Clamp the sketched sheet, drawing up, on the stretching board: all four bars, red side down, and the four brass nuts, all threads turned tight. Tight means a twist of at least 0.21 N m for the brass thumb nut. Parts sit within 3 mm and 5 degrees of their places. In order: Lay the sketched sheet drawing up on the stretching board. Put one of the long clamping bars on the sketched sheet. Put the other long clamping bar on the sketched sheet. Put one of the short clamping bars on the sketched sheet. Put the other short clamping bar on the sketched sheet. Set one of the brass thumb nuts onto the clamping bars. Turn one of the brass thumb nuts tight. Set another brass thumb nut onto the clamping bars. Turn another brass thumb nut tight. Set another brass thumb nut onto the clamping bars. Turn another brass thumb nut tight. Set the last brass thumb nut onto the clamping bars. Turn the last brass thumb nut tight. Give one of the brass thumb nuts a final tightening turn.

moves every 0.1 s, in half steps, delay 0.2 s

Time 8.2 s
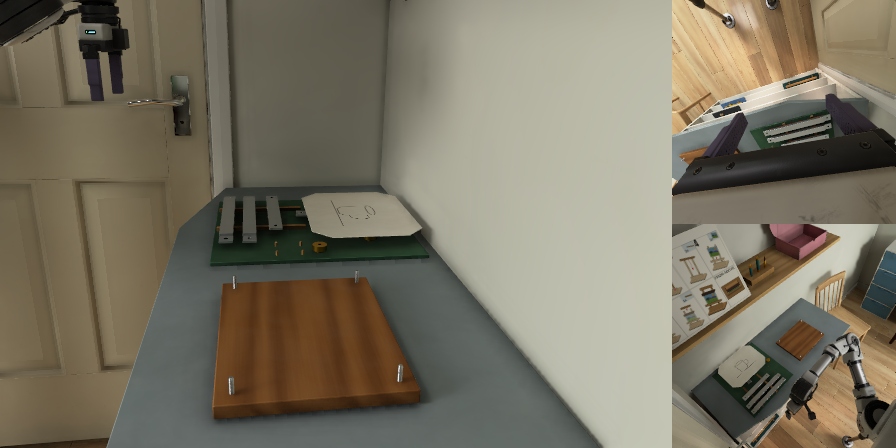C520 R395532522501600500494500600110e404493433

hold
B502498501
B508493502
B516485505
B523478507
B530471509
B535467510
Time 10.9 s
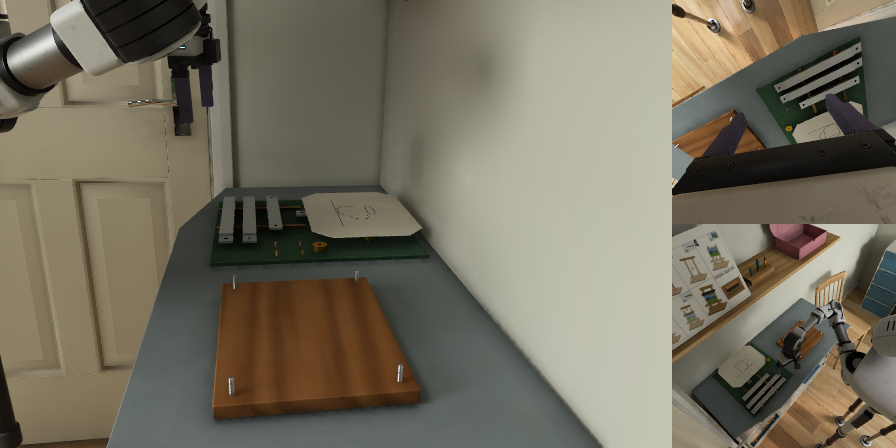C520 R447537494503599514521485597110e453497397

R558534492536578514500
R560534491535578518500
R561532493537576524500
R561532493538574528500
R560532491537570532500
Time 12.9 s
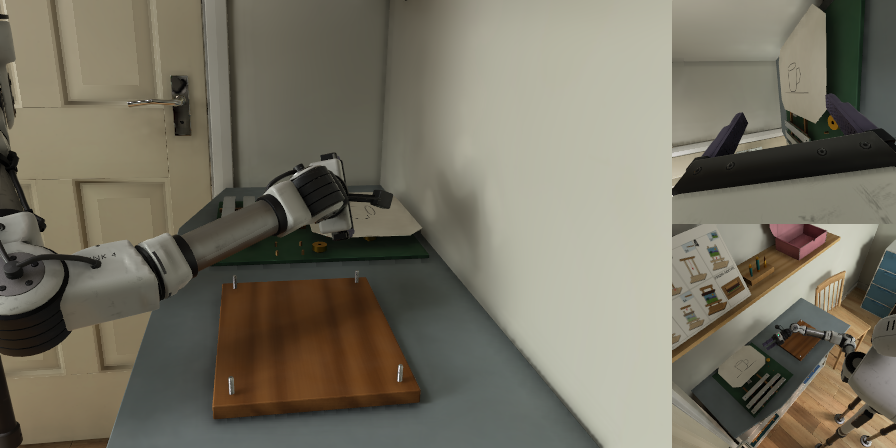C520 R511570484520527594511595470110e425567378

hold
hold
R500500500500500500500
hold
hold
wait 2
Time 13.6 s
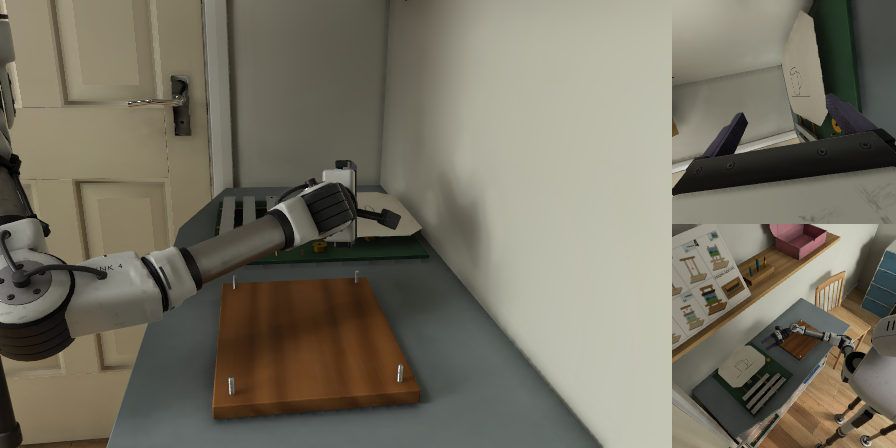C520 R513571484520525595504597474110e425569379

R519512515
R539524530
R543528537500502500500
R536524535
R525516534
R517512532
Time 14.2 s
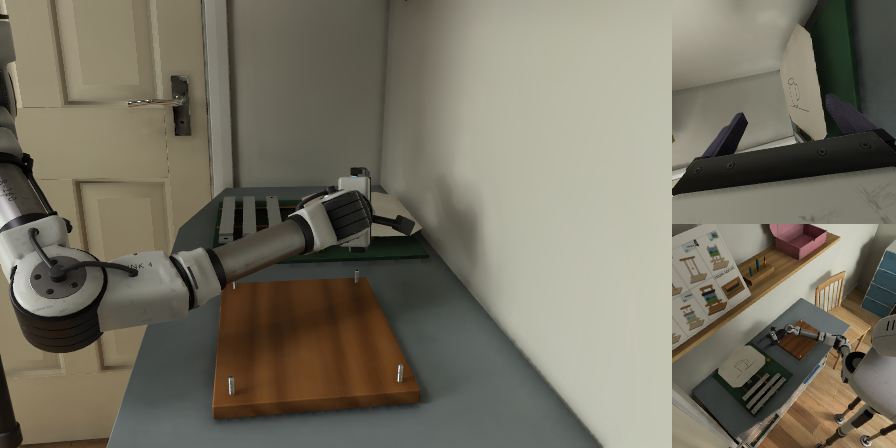C520 R521576491521524595503597474110e433570386

R510510532
R507508527500500500460
R503504516500500500460
R503500501500500500460
R501496497
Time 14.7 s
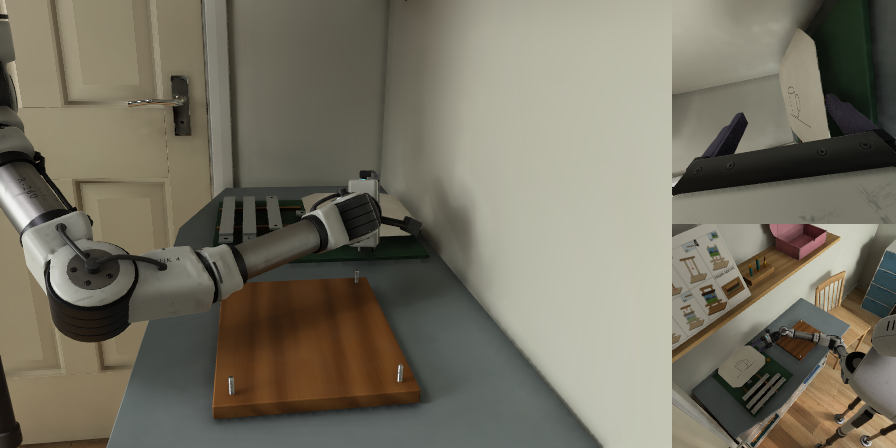C520 R524578498521524595504597474110e437570391

R501496496500500500460
R499496496500500500460
R499496496500500500460
R501494497500500500460
R501494497500500500460
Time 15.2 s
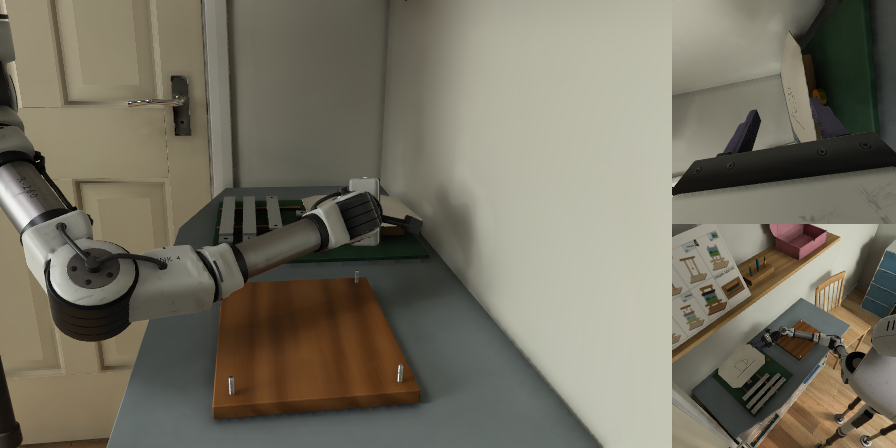C520 R524577497521524595504597474070e437570390

R501494497500500500460
hold
R499496498
R499494498500500500460
R500496500500500500460
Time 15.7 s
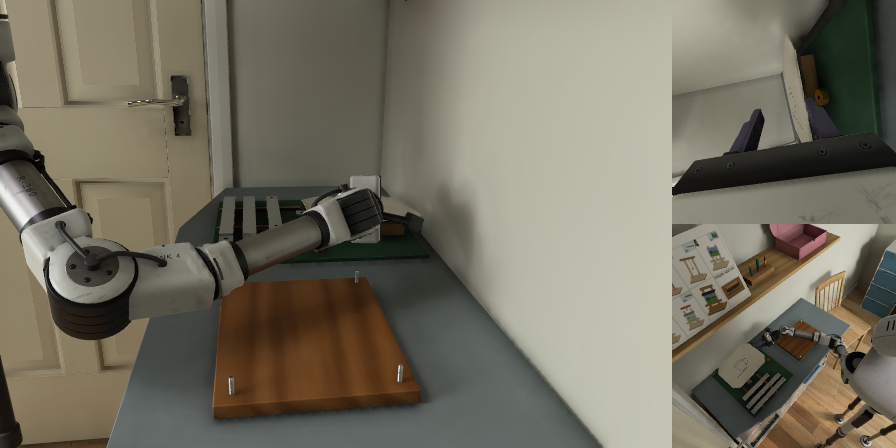C520 R524576497521524595504597474044e437569390

R500498500500500500470
hold
R500500500
hold
hold
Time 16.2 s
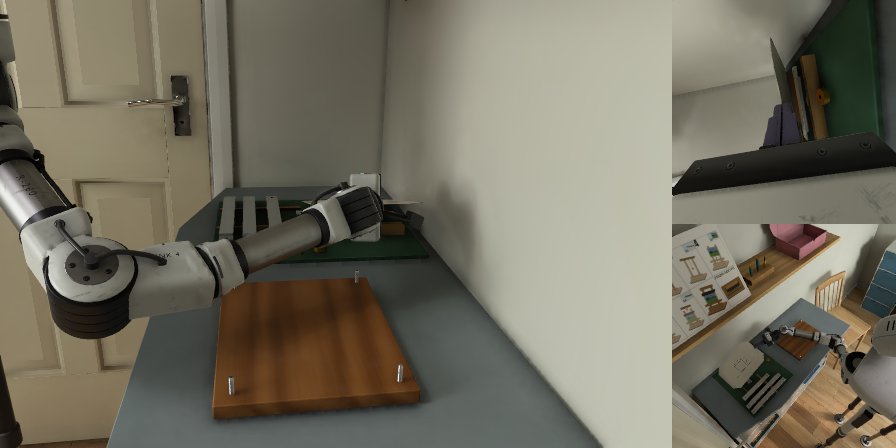C520 R524576497521525595504597474000e437569389

hold
R498500501
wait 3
R493476492
R487454479
R483450447
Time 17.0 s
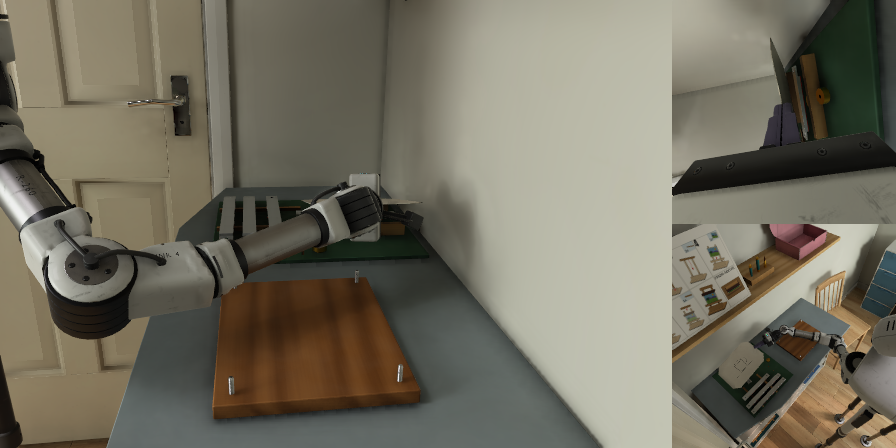C520 R524575497521525595503597474000e437568388

R480464418
R481480401
R481492395
R481498393
R483500392e448514475
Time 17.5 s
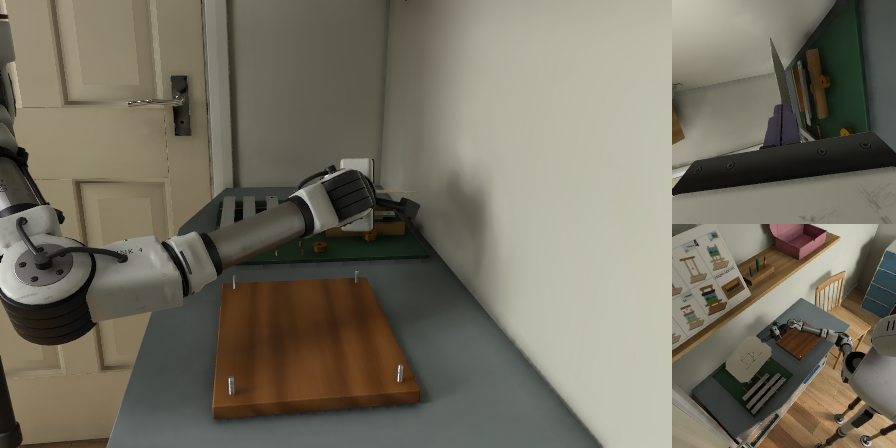C520 R519566477521525595503596474000e426565377

R483500394e453510477
R483502394
R484502392
R484500392
R483500392
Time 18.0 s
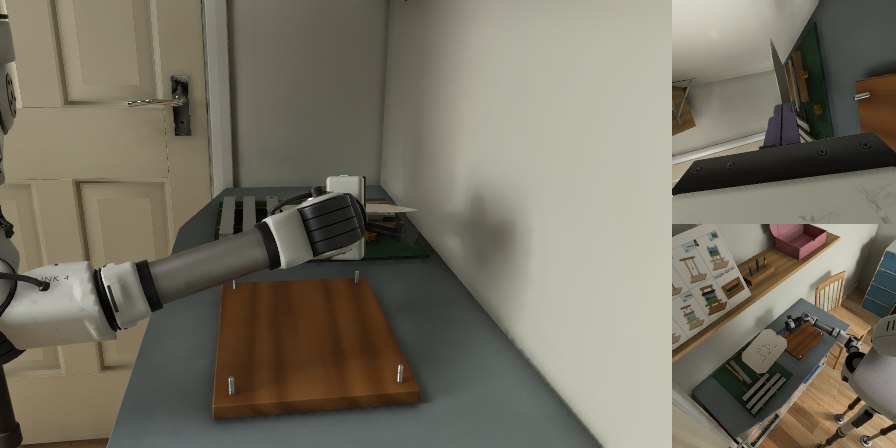C520 R514566448521525595503596474000e413567370

R483500394
R483500394
R483500394
R483502394
R483500394
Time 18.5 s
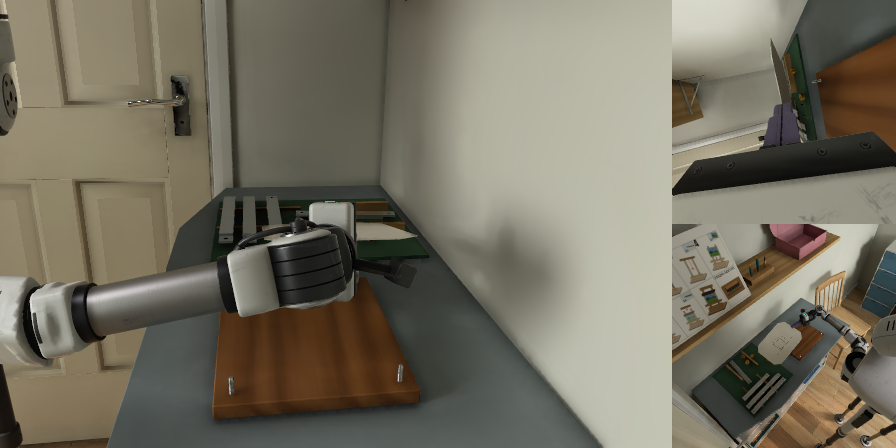C520 R509566419521525595503597474000e406564365

R483500394
R484500396
R486500410
R488502430
R492500456
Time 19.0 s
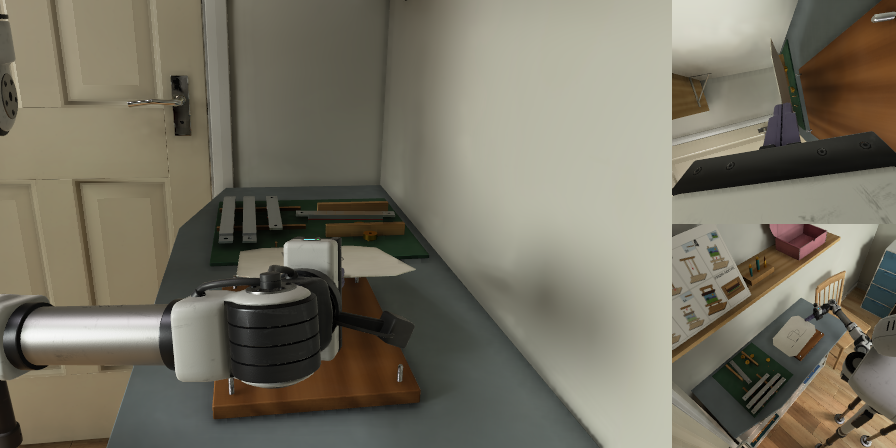C520 R504566390521525595503597474000e406558363

R497500476
R499500490
hold
hold
hold
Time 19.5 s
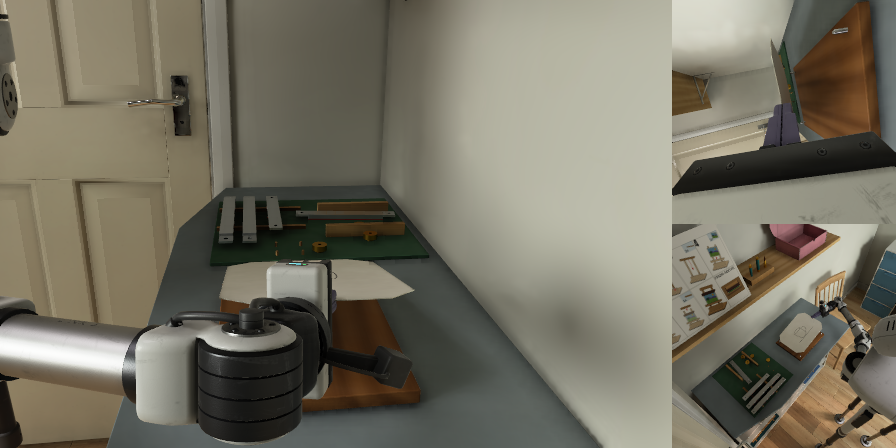C520 R502566381521525595503597474000e407556362

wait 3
R496514508501500497500
R493530513
R495536510
R495532506
R499526503
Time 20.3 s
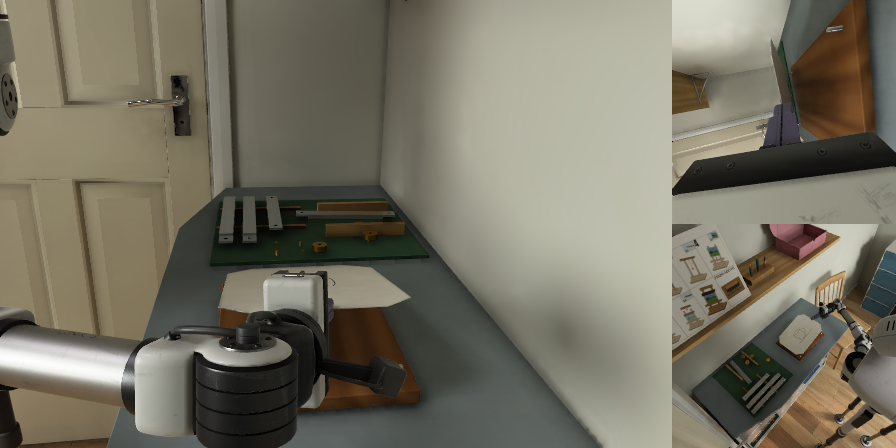C520 R502571383521524595504597474000e406559363

R501522502500500500540
R499512503498500501540
R498504501497498499540
R500500500497498499540
R500500500500500500536
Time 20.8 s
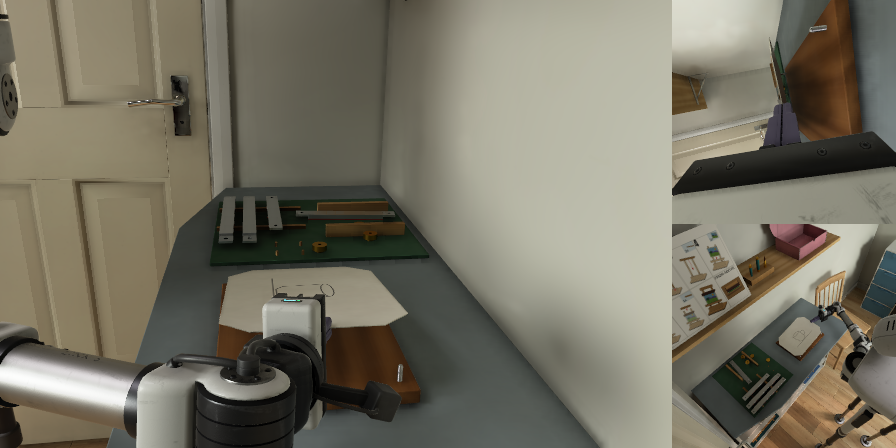C520 R501575383521524595504597475014e406561364

R500500500500500500500
hold
hold
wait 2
R500514500489500497500
R500530500476500497500
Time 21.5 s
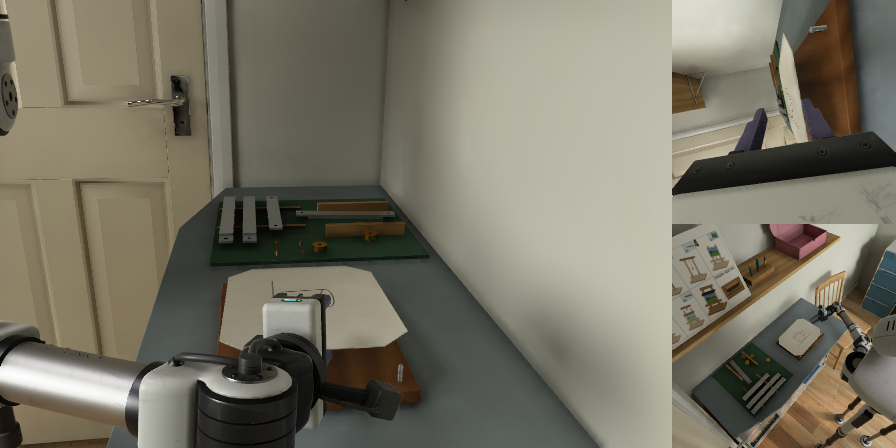C520 R501575383521524595505597474050e406561364

R499538498470500497500
R499538496470500497500
R501528491478500497500
R503514482487500498500
R504506473494500500500
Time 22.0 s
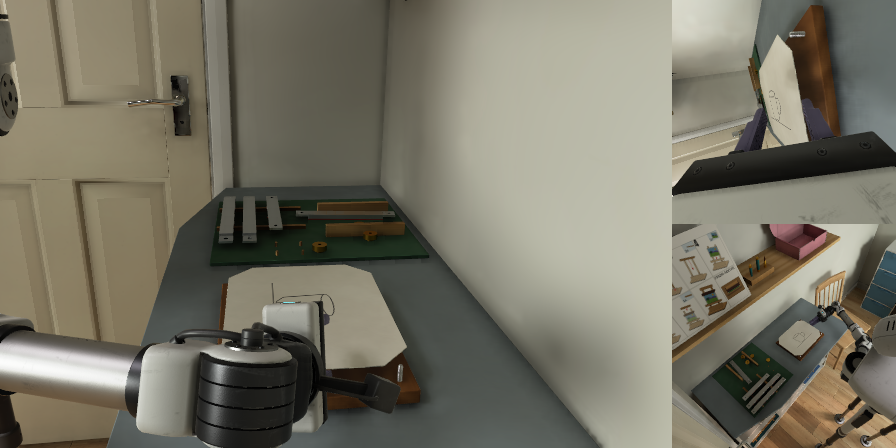C520 R501583383522544587507588454050e403559362

R505498469496500499500
R504484473489500499500
R503468482480500498500
R500454494469500495500
R496450508461502498500
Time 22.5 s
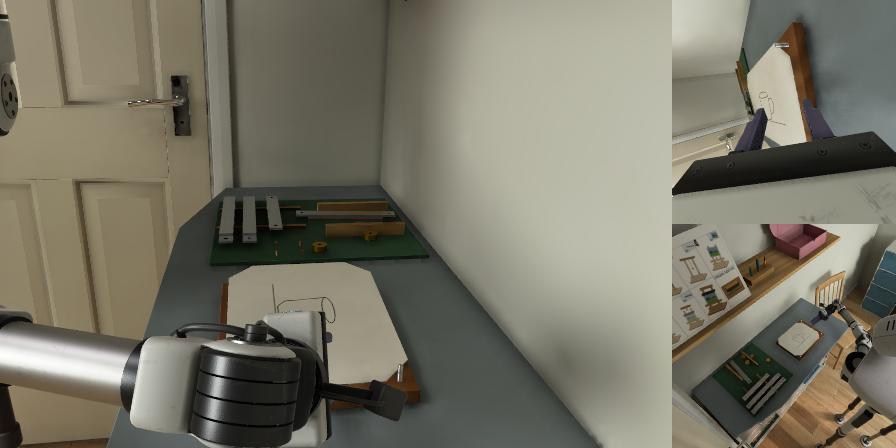C520 R502582376522552583508583446050e405553360

R486464536459508511500
R479484565462514525500
R474498584465518528500
R472504591465522528500
R471506595462522527500
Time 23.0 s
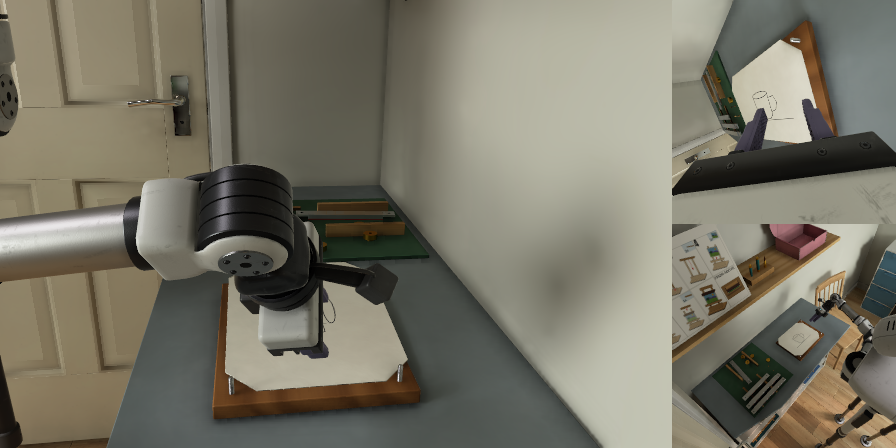C520 R499574386520579558496560420050e398539355

R470506596462522525500
R469504594461524523500
R471504593463526522500
R473502586464524520500
R476502575467520515500
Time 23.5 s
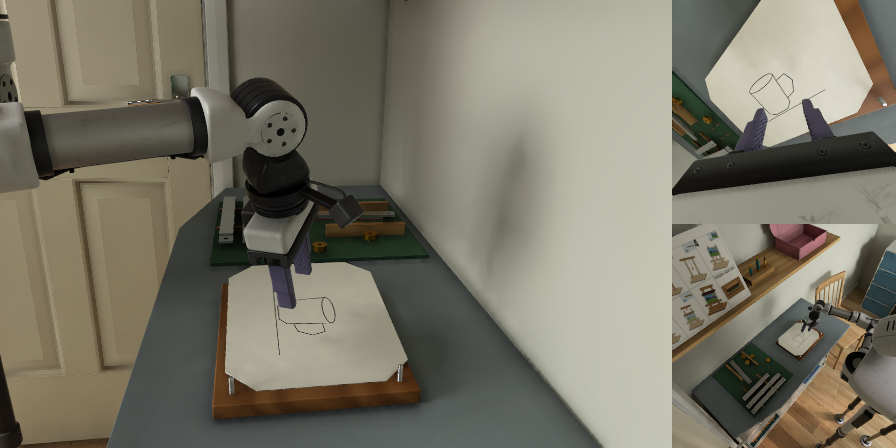C520 R491575411509597523467524409050e408518356

R483500554476516510500
R489500533487510506500
R494500514494504502500
R497500505498502501500
hold
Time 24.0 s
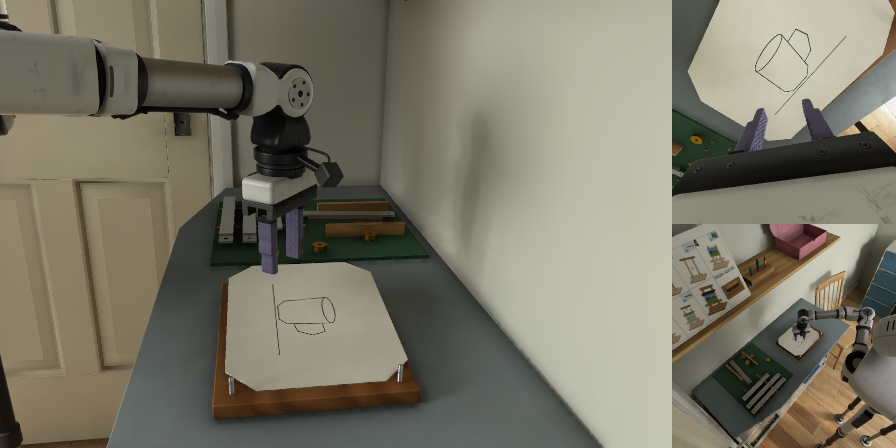C520 R487576426500600500453500412050e422508364

hold
hold
hold
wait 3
R510504478500514500500
R518510452500530500500
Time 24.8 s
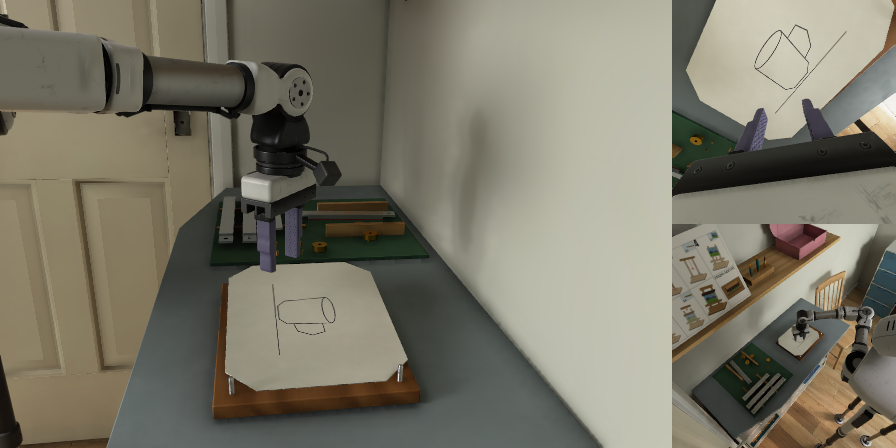C520 R487576427500600499452500412050e422508364

R527516426500546500500
R532518410500556500500
R536518401500562500500
R536518401500564500500
R534520403498562501500
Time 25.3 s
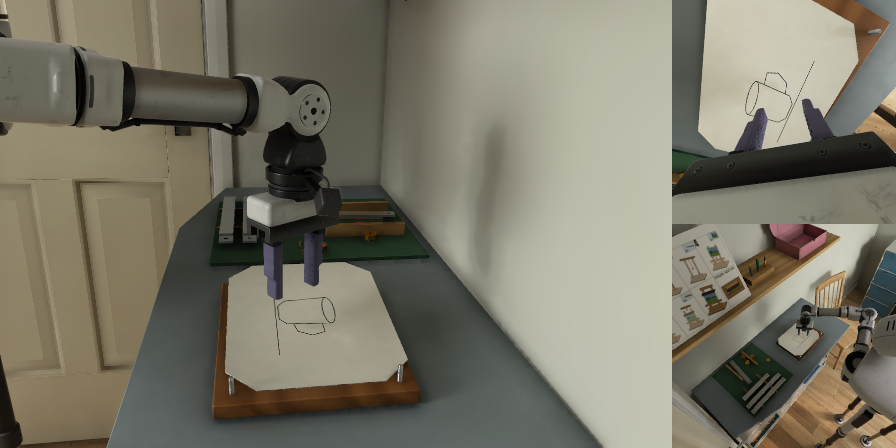C520 R494579407500600500419500441050e417510361

R532520410498558501500
R526528431497544499500
R518536457499528498500
R508540479500514500500
R502536493
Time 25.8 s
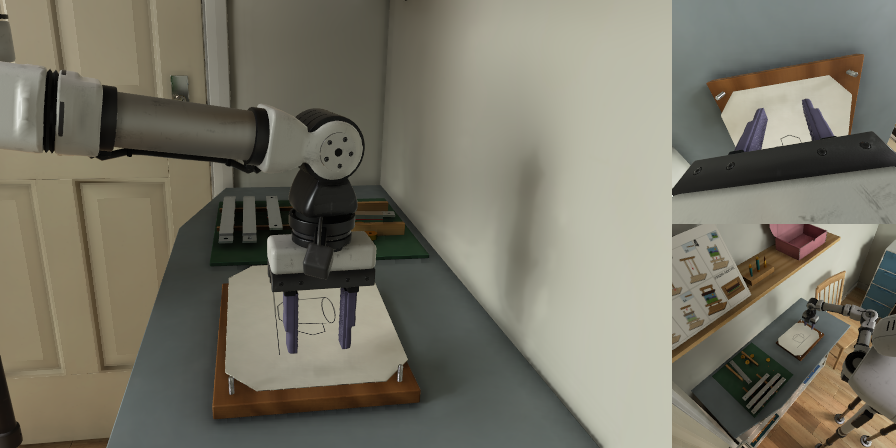C520 R501586386500600500401500483050e416513360

R502522499
R500508500
hold
hold
hold
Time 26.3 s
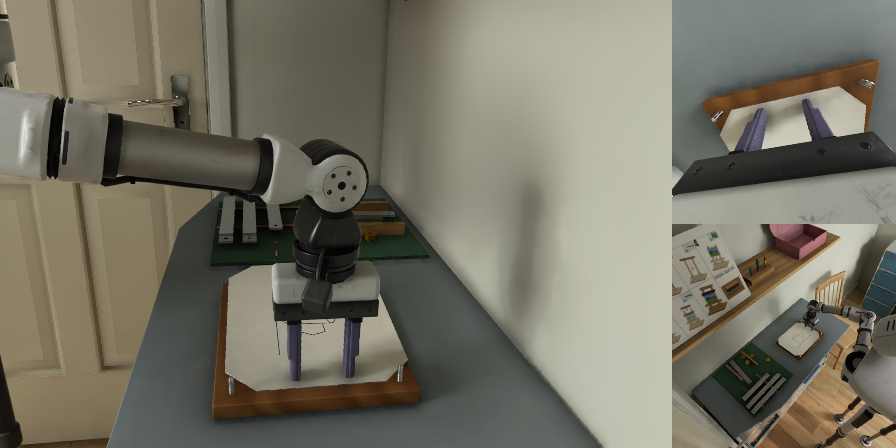C520 R502591385500600500401500485050e417516360

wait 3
R500502500
hold
R500504500
R500504500
R500504500
hold
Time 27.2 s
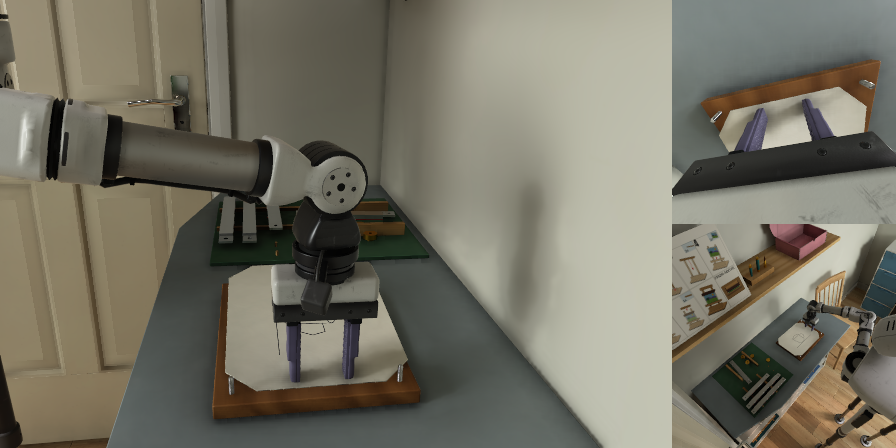C520 R502592385500600500401500485050e417516360

R497504497
R494504494
R491504492
R494502494
R498502492
R499504492
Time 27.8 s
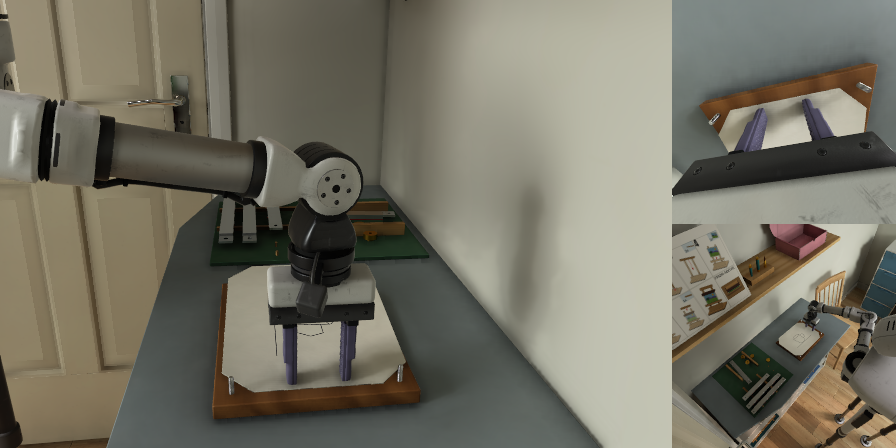C520 R501592384500600500401500485050e415516359

R499504492
R501504491
R501504491
R500502494
hold
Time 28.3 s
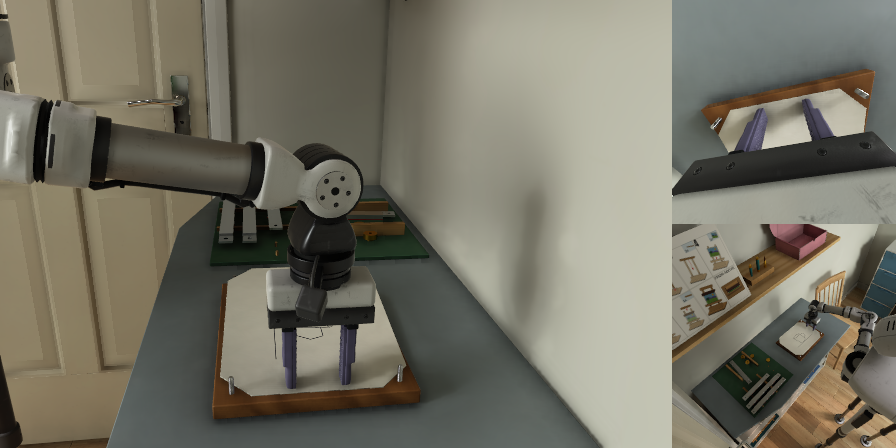C520 R501592382500600500401500485050e415516359

R499504496
hold
hold
hold
hold
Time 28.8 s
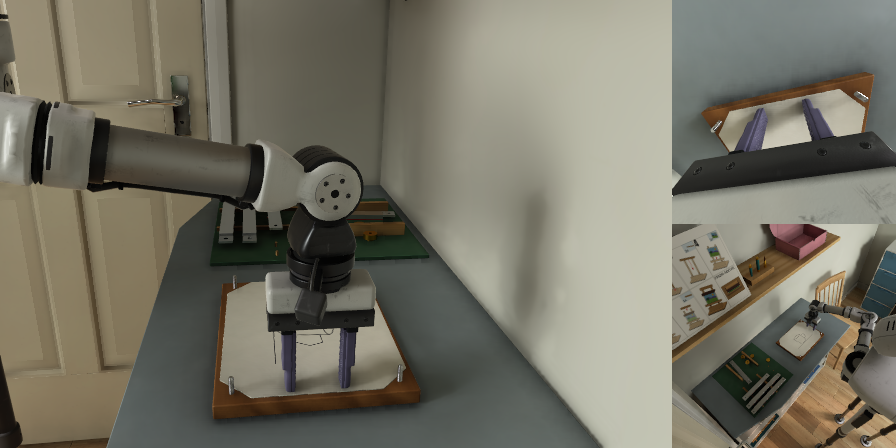C520 R501592381500600500401500485050e415517359

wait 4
R501474502
R498450507500496500484
R489450531500484500500
R481468559500468500500
R476484583500456500500
R470494598500448500500
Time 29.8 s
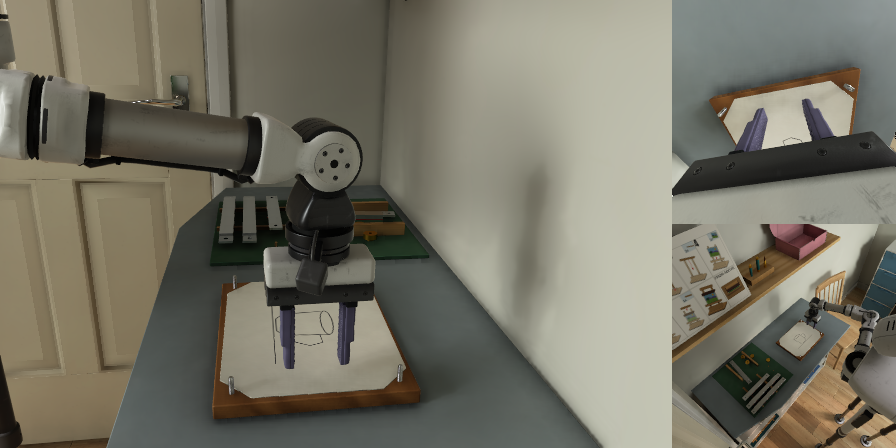C520 R499584386500600500403500477050e414511359

R468498605502442499500
R466498605502442499500
R466498605501444502500
R468498605501444502500
R468500603502442499500e538508520
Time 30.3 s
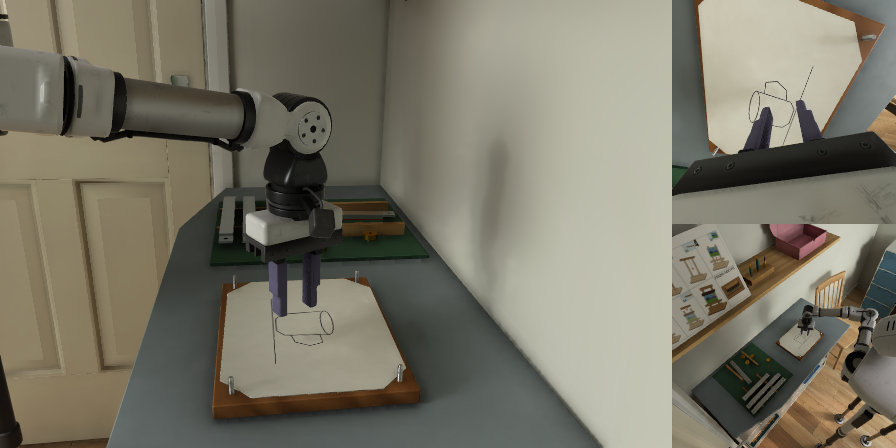C520 R491583413501600499426500432034e419509362

R468498603502442499500e543510524
R468498603502444499500
R466500605500444500500
R466500605501442502500
R468498603501442502500
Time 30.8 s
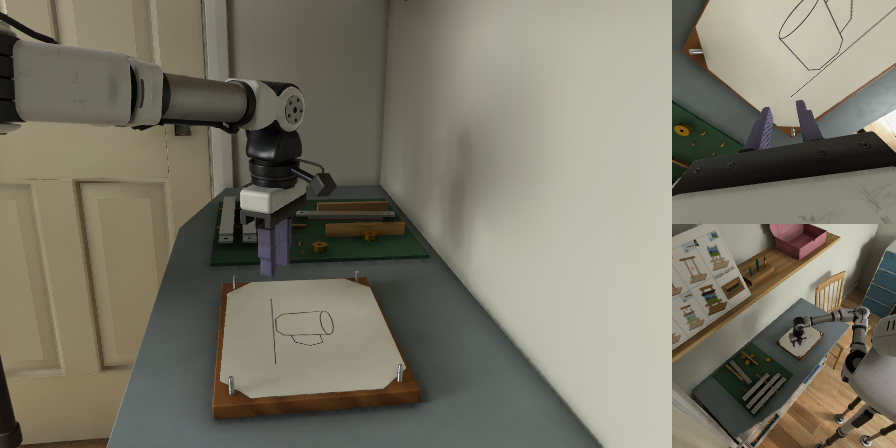C520 R482582441501600500472500404034e431510370

R468498603502444499500
R468498605502444499500
R468498605502444499500
R468500605500442500500
R468500603500442500500
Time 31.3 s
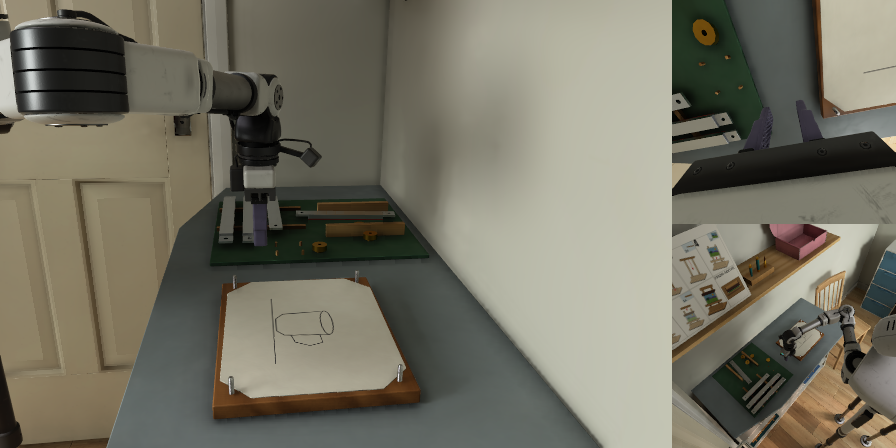C520 R473582470500600500526500403034e449510386

R468498603502444499500
R468498605502444499500e549514594
R468500605500444500500
R468500603500444500500
R468498603502442499500
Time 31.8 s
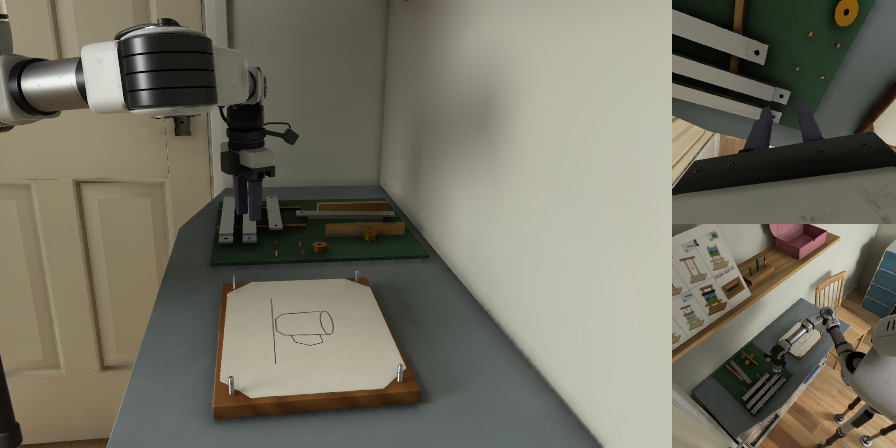C520 R464582499501600500572499431034e463513411

R468498605502442499500
R468500605500444500500
R468500603500444500500
R469500600502444499500
R473506586502452499500
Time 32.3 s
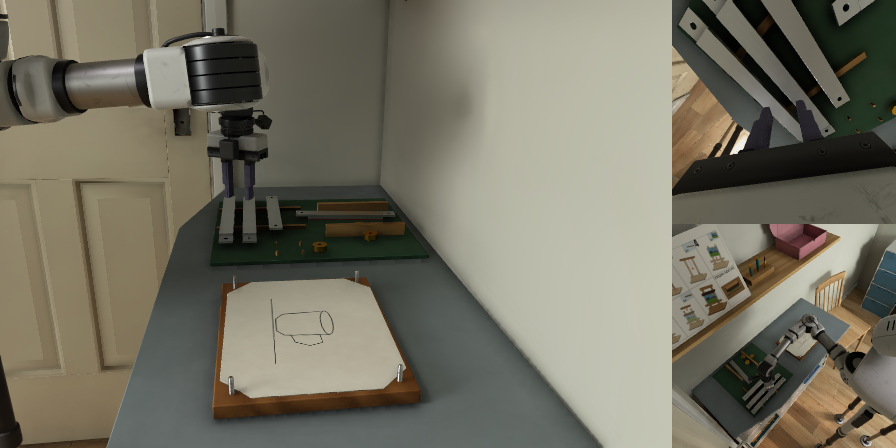C520 R455581527501600500598499478034e468514441

R479512567502464499500
R487520544502476499500
R493526525500486500500
R497518509500494500500
R499506503
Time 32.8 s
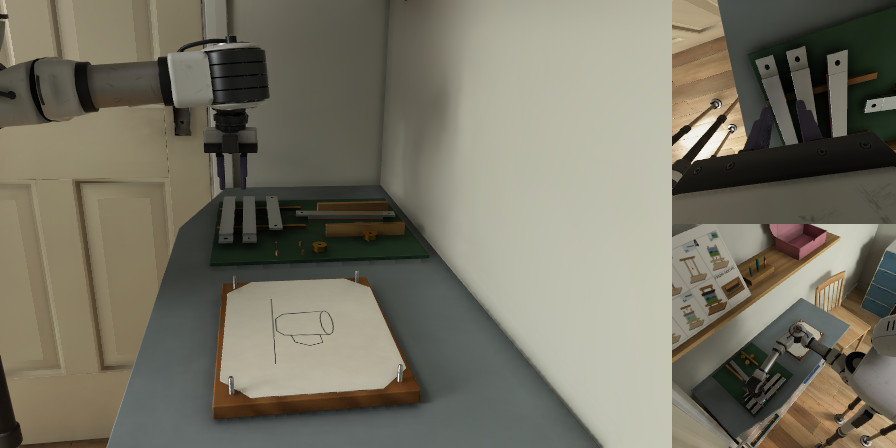C520 R449584546501600500599499513034e467518458

hold
R500500500
hold
hold
hold
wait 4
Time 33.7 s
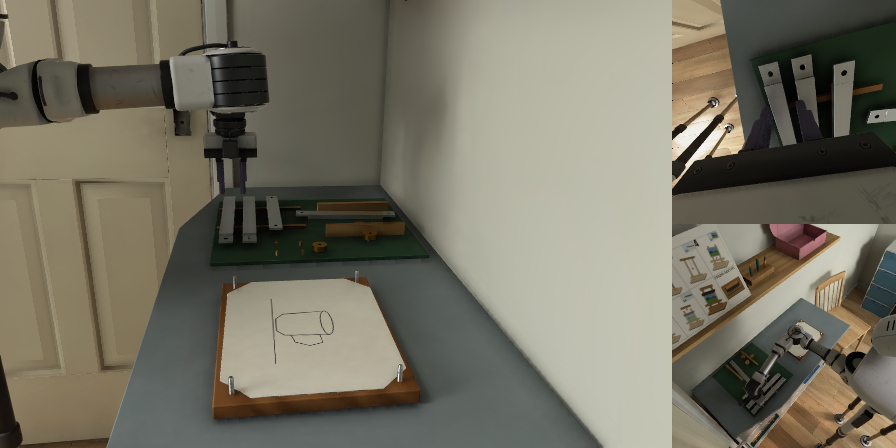C520 R449586546501600500599499515034e467518458

R502500499
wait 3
R495504485
R492510469
R493516471
R495522483
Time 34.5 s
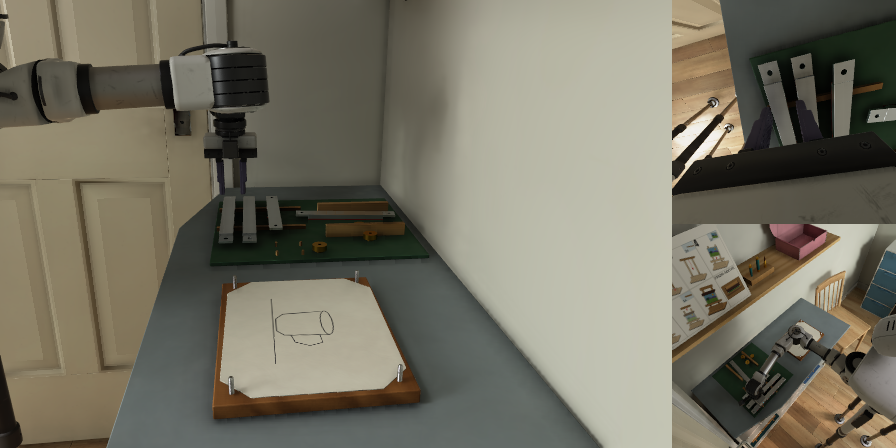C520 R449587544501600500599499515034e468518455

R498526492
R499526498
R500516500
R500506500
hold
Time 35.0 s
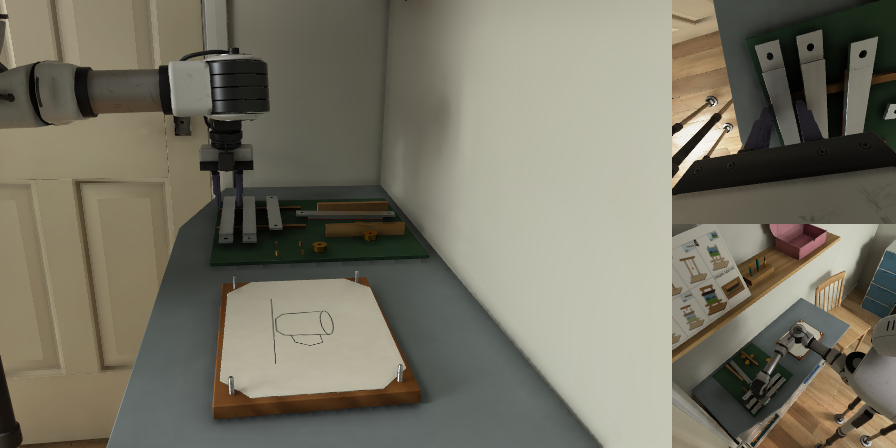C520 R448593541501600500599499515034e468521453

R500500500500500500479
hold
hold
hold
hold
hold
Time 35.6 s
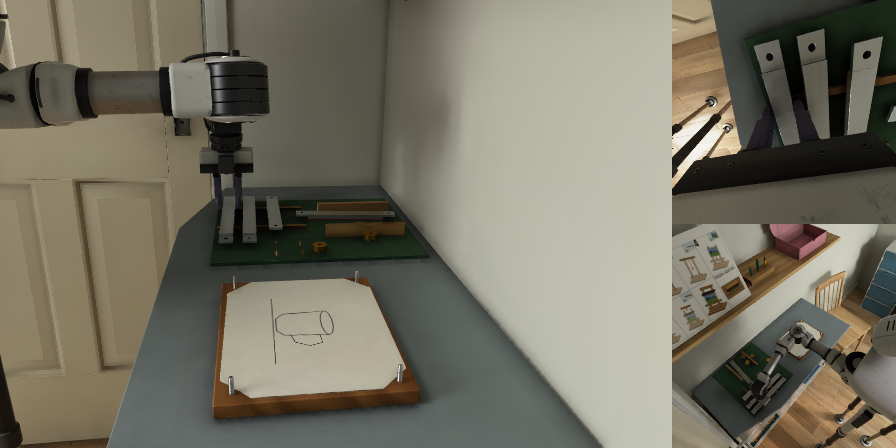C520 R448593541501600500599499515025e468521453

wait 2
R502474499
R503448495
R512446479
R524458457e503486451
R540476433
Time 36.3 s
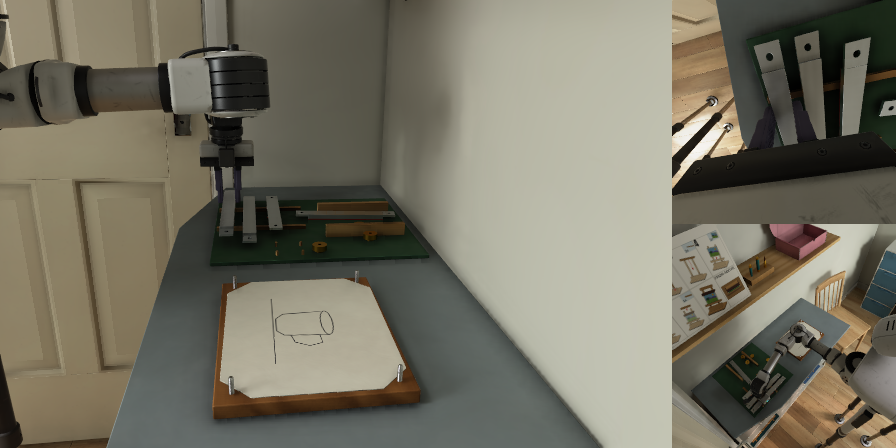C520 R448586540501600501599499515025e468517450

R547492418
R553498410
R553498408
R553500408
R553500408
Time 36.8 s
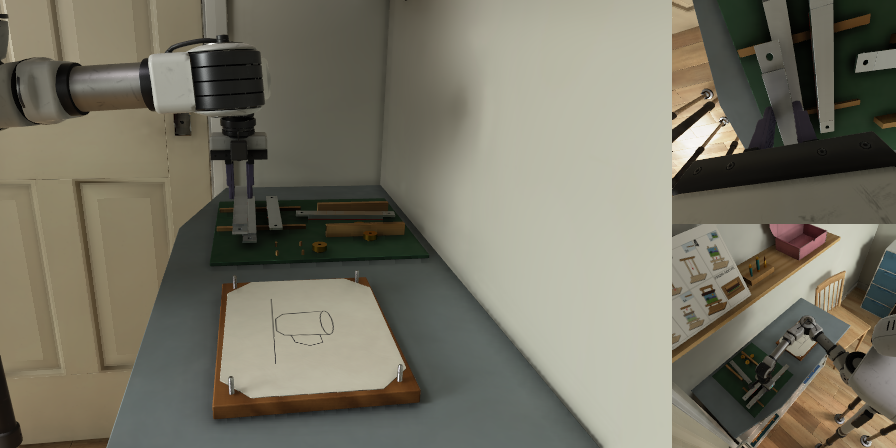C520 R460582520501600501599499515025e467515426

R553498408
R553498410
R553498410
R554500407
R554500407
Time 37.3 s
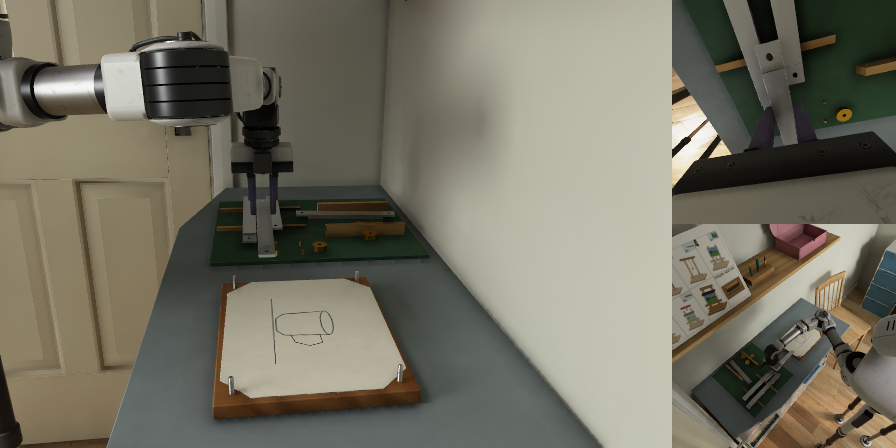C520 R475582494501600501599499515025e460515403

R555498409
R553498410e463506444
R553500408
R554500407
R553498408
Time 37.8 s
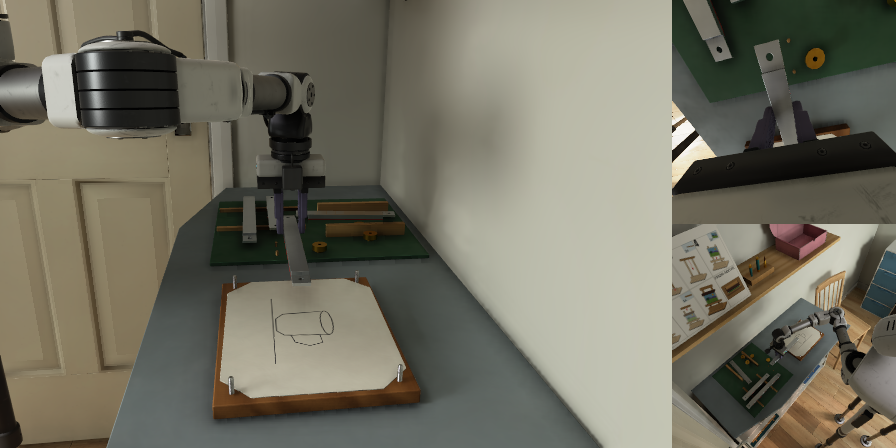C520 R489582469501600500599499515025e449516386

R553498410
R552500412
R543500425
R534500441
R523498461
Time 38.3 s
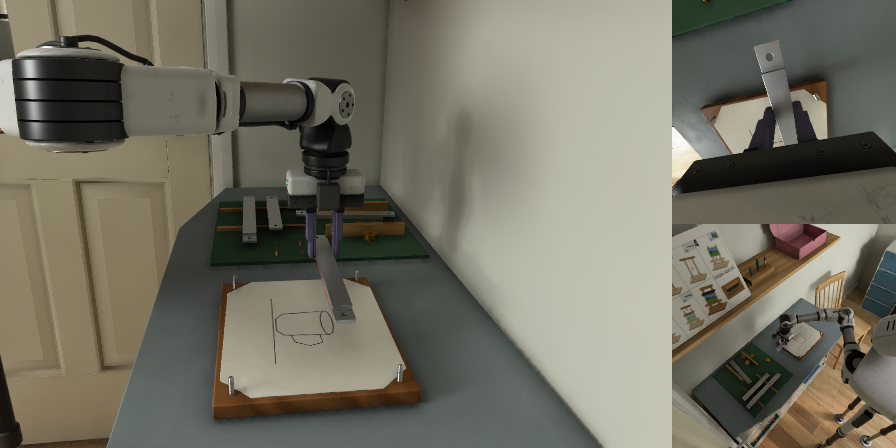C520 R504582444501600500599499515025e442516377

R512498477
R506498492
R501500497
R500500500498500501500
hold
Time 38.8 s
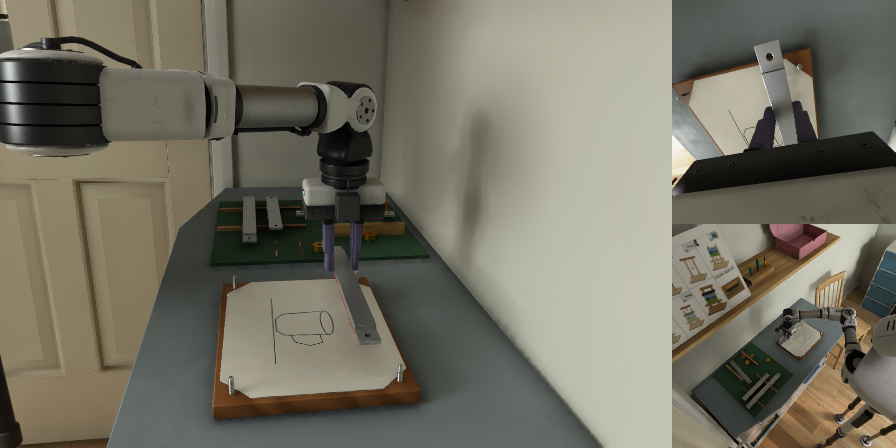C520 R508581437501600500599499515025e441516376

hold
hold
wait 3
R520504490
R538508482499500498500
R542514480
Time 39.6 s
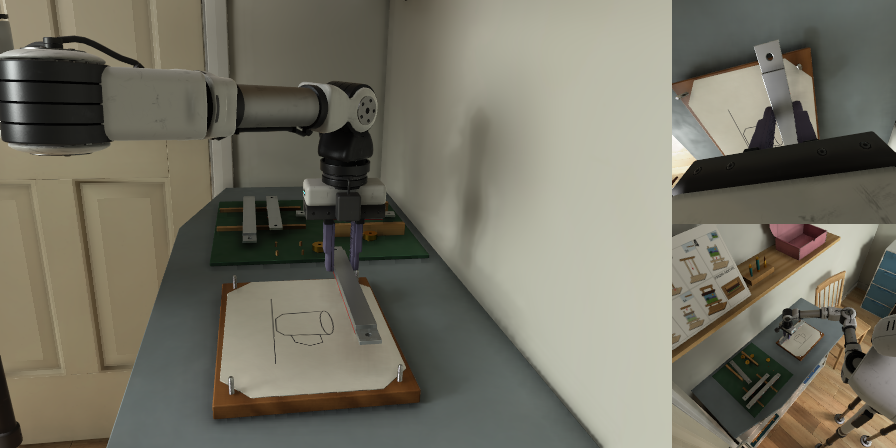C520 R510582436501600499599499515025e441516377

R534514483
R520516490
R507518496
R500516500
R500512500
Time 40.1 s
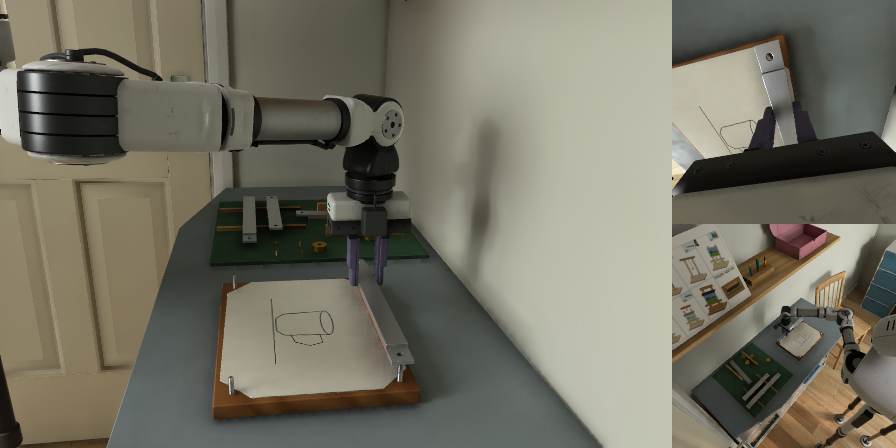C520 R517586432501600499599499515025e444519379

hold
hold
hold
R500500500
R502504499
R502512499
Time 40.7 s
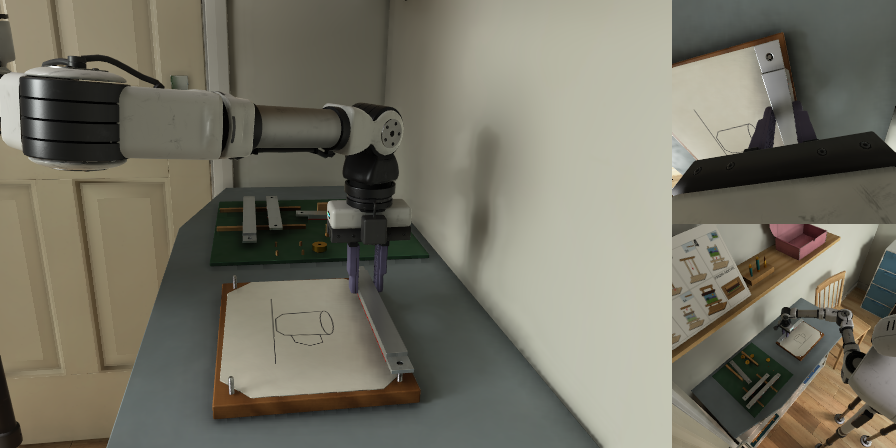C520 R517588432501600499599499515025e444520379

R501518502
R500516500
R500512500500500500513
hold
hold
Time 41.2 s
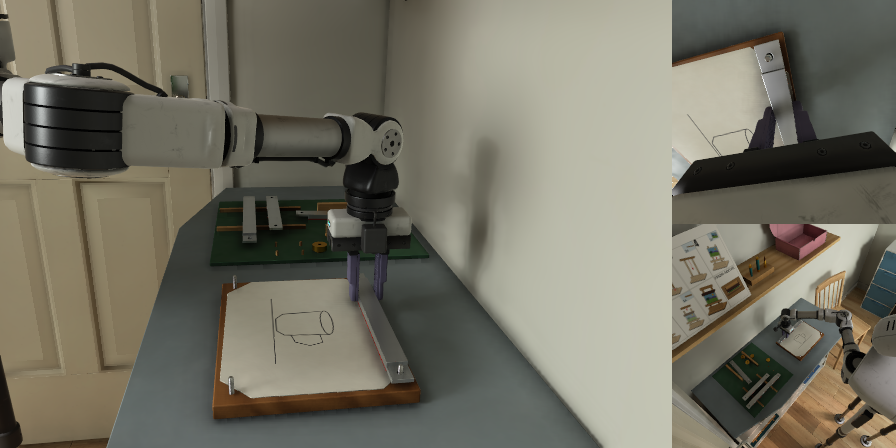C520 R517592432501600499599499515025e444522379

hold
hold
R500500500
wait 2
R499474503
R496452508
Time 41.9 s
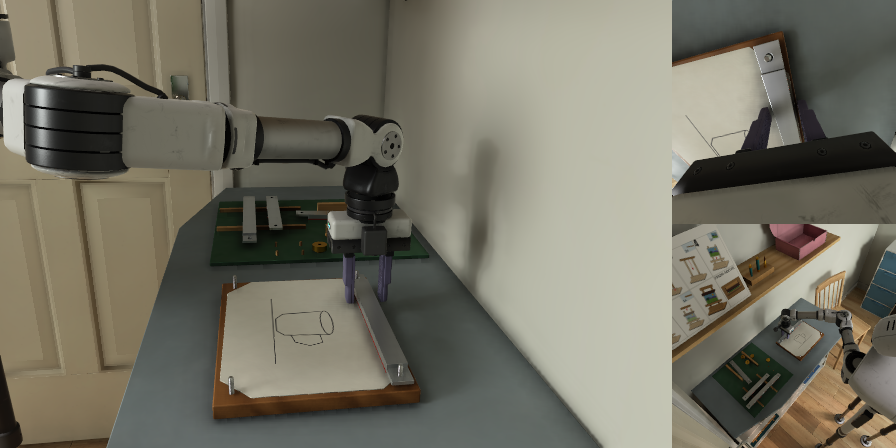C520 R517592433501600499599499515038e444522379

R484454528
R471470553
R460486578
R454494592500502500500e520498523
R451498597e527502531
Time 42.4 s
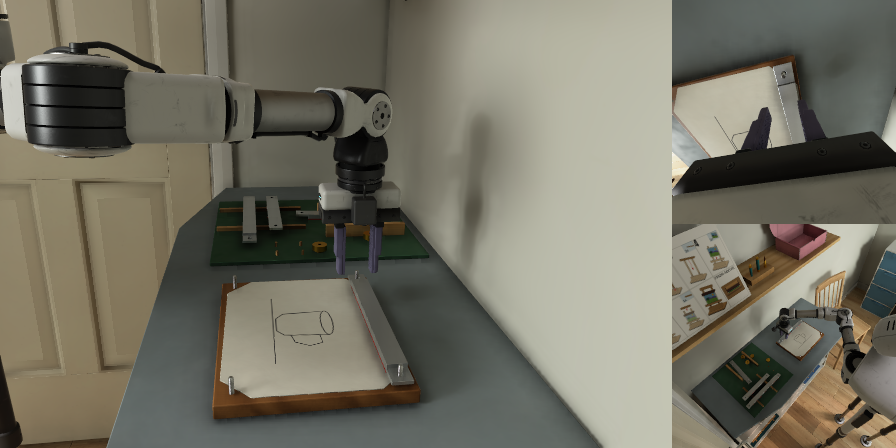C520 R511583443502600499599499515038e445517381

R449498598e527500533
R449496596
R449498596
R449498598
R449498598
